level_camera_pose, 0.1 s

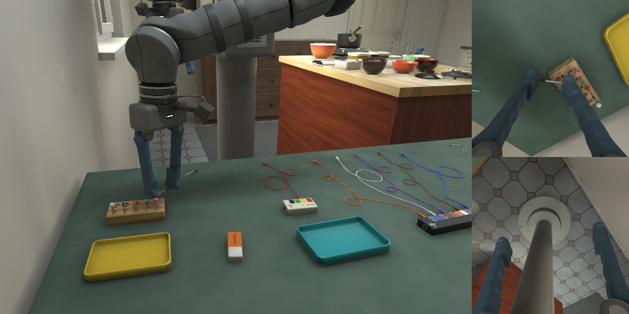R -194 125 960, 0 100 0, -96 0 27, 124. L -138 289 546, -3 100 -4, -55 -5 -83, 36. Camera 336, 0 39 92, 100 -1 0
R451531490500600500404500527124 L465572386497600496445495417036

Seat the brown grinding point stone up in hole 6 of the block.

L465574386497600496445495417035
